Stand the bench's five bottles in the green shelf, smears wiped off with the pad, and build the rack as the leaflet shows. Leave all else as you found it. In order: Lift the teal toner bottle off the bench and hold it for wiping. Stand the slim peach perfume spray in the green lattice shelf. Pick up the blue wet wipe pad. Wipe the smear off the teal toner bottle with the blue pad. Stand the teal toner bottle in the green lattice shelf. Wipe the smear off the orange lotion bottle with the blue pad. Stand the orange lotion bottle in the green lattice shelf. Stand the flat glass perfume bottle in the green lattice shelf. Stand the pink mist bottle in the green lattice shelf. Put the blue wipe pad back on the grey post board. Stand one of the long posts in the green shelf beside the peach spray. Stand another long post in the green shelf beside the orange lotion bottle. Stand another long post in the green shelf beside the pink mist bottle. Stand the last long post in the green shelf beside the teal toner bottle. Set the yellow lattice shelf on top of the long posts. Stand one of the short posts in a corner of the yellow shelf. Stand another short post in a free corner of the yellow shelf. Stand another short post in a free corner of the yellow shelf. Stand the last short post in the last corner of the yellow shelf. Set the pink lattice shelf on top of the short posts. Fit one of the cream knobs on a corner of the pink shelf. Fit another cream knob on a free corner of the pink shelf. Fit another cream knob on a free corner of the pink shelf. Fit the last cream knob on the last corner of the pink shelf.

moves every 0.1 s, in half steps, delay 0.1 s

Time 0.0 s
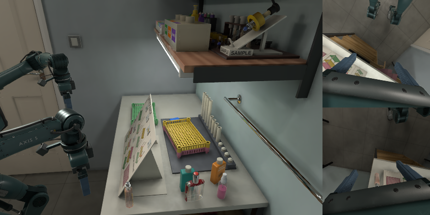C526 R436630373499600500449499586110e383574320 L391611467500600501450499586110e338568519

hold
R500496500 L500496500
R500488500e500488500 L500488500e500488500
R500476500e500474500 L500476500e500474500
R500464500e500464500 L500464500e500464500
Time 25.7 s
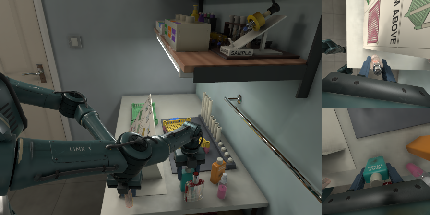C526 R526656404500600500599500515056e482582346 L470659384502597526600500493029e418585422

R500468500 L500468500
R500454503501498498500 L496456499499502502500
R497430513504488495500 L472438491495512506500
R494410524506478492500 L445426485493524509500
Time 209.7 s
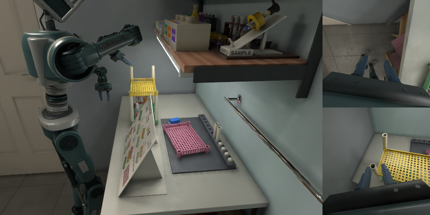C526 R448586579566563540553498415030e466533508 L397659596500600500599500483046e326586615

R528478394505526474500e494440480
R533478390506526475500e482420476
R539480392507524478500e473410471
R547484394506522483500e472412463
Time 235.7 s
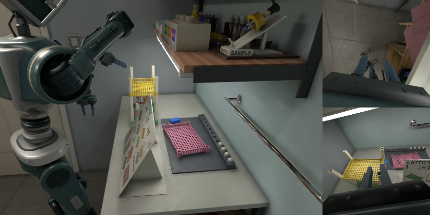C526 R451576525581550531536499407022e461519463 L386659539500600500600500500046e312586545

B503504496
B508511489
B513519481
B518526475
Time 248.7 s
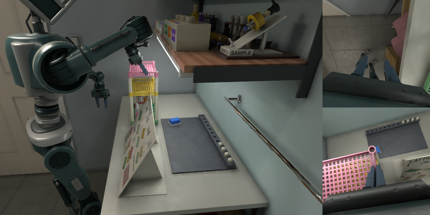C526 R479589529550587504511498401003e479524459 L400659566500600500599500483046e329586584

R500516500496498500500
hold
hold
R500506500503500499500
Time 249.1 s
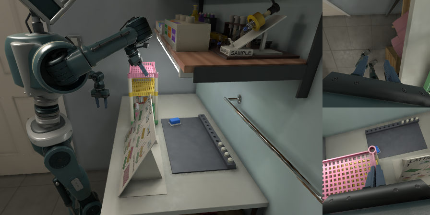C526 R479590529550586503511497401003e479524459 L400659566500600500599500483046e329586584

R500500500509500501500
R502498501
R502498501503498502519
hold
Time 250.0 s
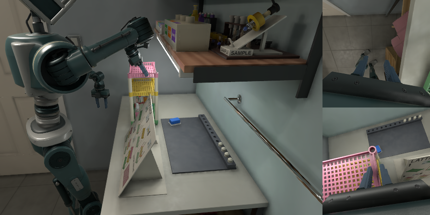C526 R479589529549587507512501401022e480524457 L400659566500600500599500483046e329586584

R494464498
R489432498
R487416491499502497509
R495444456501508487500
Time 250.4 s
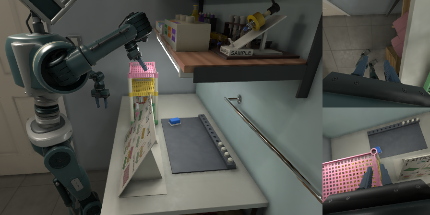C526 R478579528550587507512501401023e479520456 L400659566500600500599500483046e329586584

R504486417504514476500e502468453
R512512396504516472500e506474447
R516518394504516472500
R521524397503512473500
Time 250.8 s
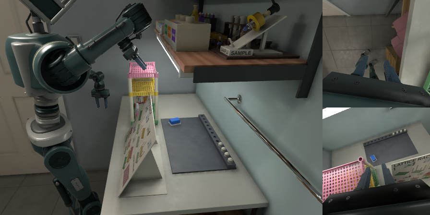C526 R480577508566575503502503400031e479512444 L400659566500600500599500483046e329586584

R527528399504508476500
R537534405500502481500
R546538413497496486500e519516427
R558546425494488491500e518524417
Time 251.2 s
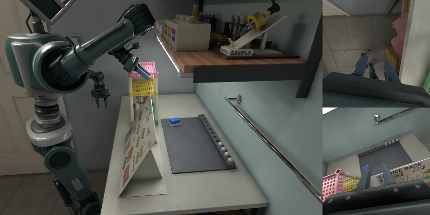C526 R486582490576565503500504400031e482514434 L400659566500600500599500483046e329586584

R566550438493482496500e520538403
R573556450493476500500e522568388
R577558459493474503500e516592375
R582558465492474505500e502600380
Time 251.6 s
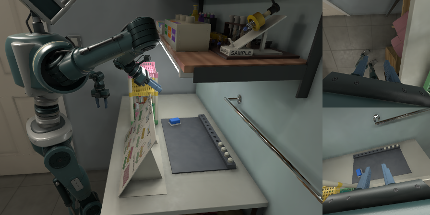C526 R500593478576564511515500401031e487523414 L400659566500600500599500483046e329586584

R583556471494474506500e486592393
R586556474496476507500e479582415
R586556477497480505500e480568439
R588558478499484502500e485548464
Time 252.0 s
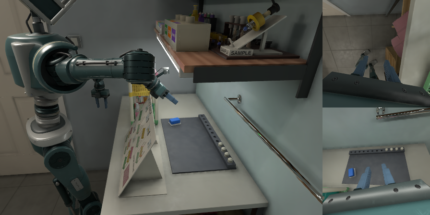C526 R520607472569568523534497406031e484545388 L400659566500600500599500483046e329586584

R590558479500490500500e494526484
R588556481501496498500
R586558482502500497500
R586560482503504495500
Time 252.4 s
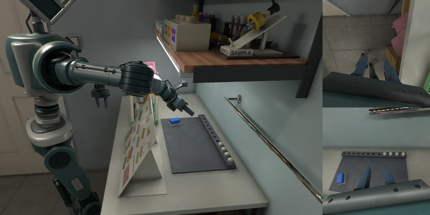C526 R537618468569568526538497407031e483549386 L400659566500600500599500483046e329586584

R586564482504510493500
R584566485506516494500
R582566491506518494500
R581568500506520499500
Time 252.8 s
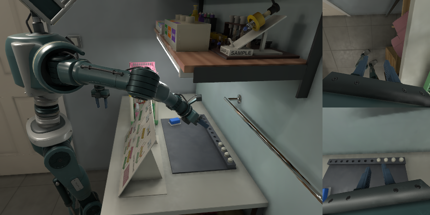C526 R555632464573565522530498405031e487555393 L400659566500600500599500483046e329586584

R579568511505522503500
R570560524503522507500
R556548531501518510500
R539532532501512510500
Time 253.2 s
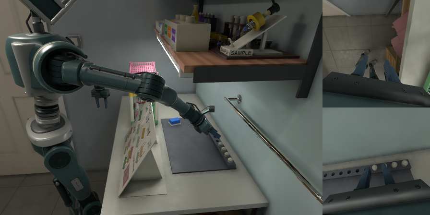C526 R572648466573568511515500401031e492565415 L400659566500600500599500483046e329586584

R524518525503506507500
R510508514
R504502505502502501500
R501500503
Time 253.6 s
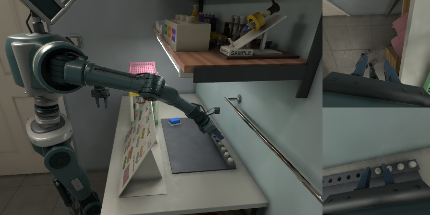C526 R575650469571570509512501401031e492568421 L400659566500600500599500483046e329586584

hold
hold
hold
R503516502
R506534502
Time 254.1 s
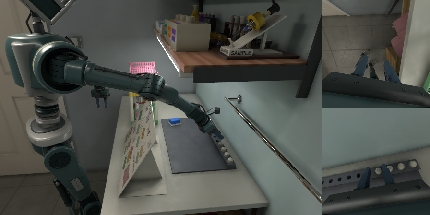C526 R575650469571570509512501401031e492568422 L400659566500600500599500483046e329586584

R509542501498500499500
R511538502
R508534503
R506528502
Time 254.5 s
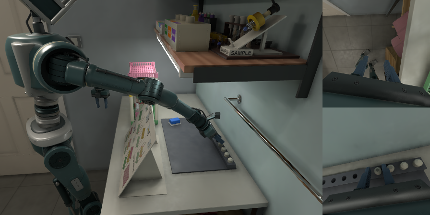C526 R577658469571570509512500401031e490575427 L400659566500600500599500483046e329586584

R504518500
R503508499
hold
hold
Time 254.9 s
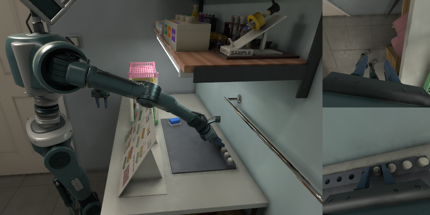C526 R578662470571570509511500401031e488579431 L400659566500600500599500483046e329586584

R500502500500500500469
hold
R500500500
hold
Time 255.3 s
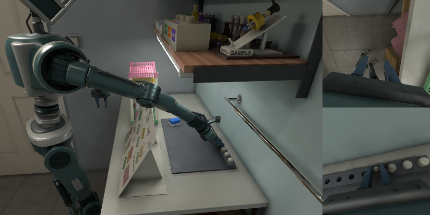C526 R578663470571570509512501401021e488580432 L400659566500600500599500483046e329586584

hold
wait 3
R499500497
hold
hold
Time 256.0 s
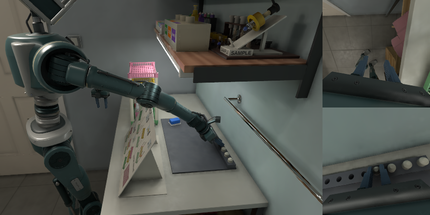C526 R578663469571570509511500401020e488579431 L400659566500600500599500483046e329586584

hold
R500492500
R500482500
R500468500e511466486
R496458502
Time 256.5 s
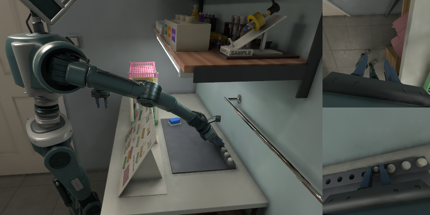C526 R578661469571570509512500401020e489578430 L400659566500600500599500483046e329586584

R472446510500492500500
R445440522499482497500
R430430527500476496500
R423426531500474496500
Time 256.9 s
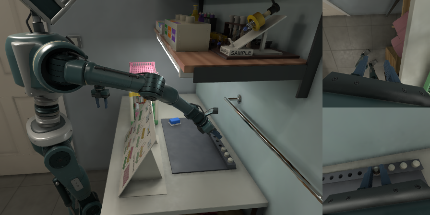C526 R570648472572568514520500402020e492563416 L400659566500600500599500483046e329586584

R417424532500474496500
R416426531499474497500
R416428531499474497500
R414430530499476497500
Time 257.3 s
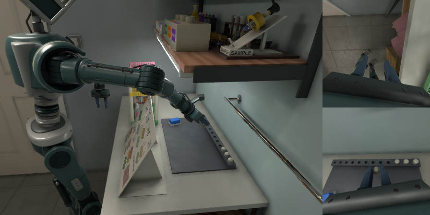C526 R555633478570566526536499407020e491556405 L400659566500600499599500483046e329586584

R412432529498476499500
R411436528498476499500
R406438527499476502500e484484461
R404440526499476502500
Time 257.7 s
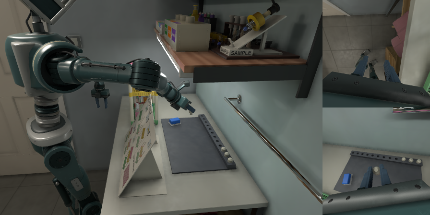C526 R536618483565565538552498415020e488549396 L400659566500600500599500483046e329586584

R404444524498478503500
R402448522498482506500
R400450521499486509500
R397452519498490511500
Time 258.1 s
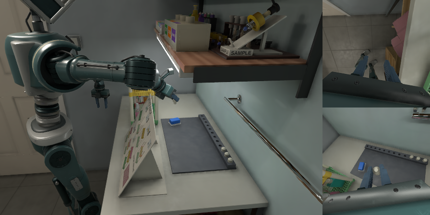C526 R515606488557567547565498424020e485546390 L400659566500600500599500483046e329585584

R404444516497498515500
R413434513499508521500
R430420512496518521500e504440541
R451408513494528517500e504426553
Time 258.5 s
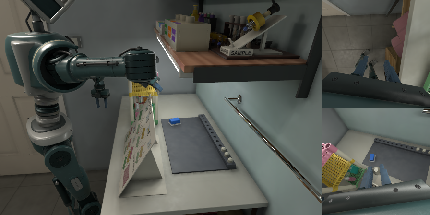C526 R495594491549573547566504425020e486540393 L400659566500600500599500483046e329585584

R468398517494534513500e498420565
R476394523494536506500e493418574
R473404530494538498500e487418589
R467420540494538494500e476414604
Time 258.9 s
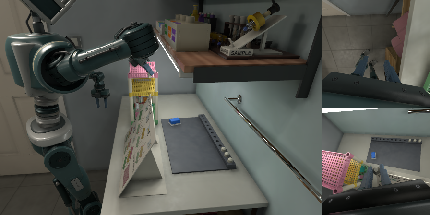C526 R486573494552579532547505412020e485524406 L400659566500600500599500483046e329586584

R457446556496536488500e465418620
R449476567498534484500e456434638
R462510580499528483500e459468640
R487534589501520484500e466498630
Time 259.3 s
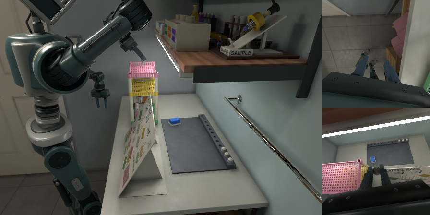C526 R478561504564576514521500402020e478507432 L400659566500600500599500483046e329586584

R523548586500512488500e481522600
R554550575503504492500e498536565
R572542558502500497500e510538535
R573534545501498498500e518540516
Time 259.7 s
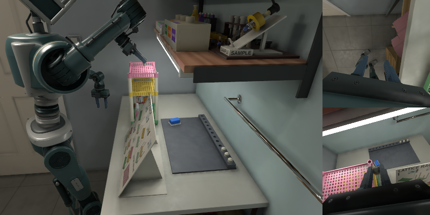C526 R482571524572569506510499400020e474512456 L400659566500600500599500483046e329586584

R559524531e519536507
R542516520
R524506511
R509504504500498500500
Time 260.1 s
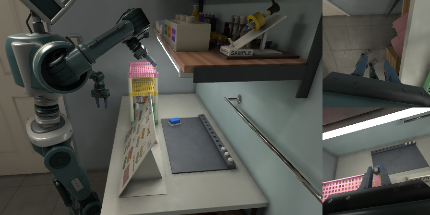C526 R493575530572569507510499401020e477517457 L400659566500600500599500483046e329586584

hold
hold
R500512500
R500522500
